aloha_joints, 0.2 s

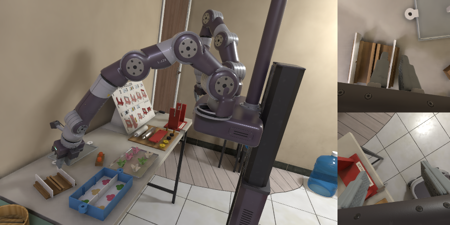R joints 37 30 9 144 68 -28 -173, 207 -417 231, -16 -42 -89, -94 35 0, 94. L joints 27 54 50 43 51 21 91, 556 369 76, 41 -10 -91, -26 -97 -1, 22. Torso joints 862. Base. Camera -31 905 575, 31 -89 -32, -92 -37 13
[0.468, 0.941, 0.872, 0.751, 0.894, 0.367, 1.596, 0.23, 0.637, 0.525, 0.159, 2.517, 1.182, -0.486, -3.024, 1.00, 0.862, 0.000, 0.000, 0.000]

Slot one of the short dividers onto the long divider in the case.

[0.471, 0.944, 0.871, 0.748, 0.896, 0.371, 1.595, 0.23, 0.636, 0.526, 0.159, 2.517, 1.184, -0.487, -3.024, 1.00, 0.862, 0.000, 0.000, 0.000]
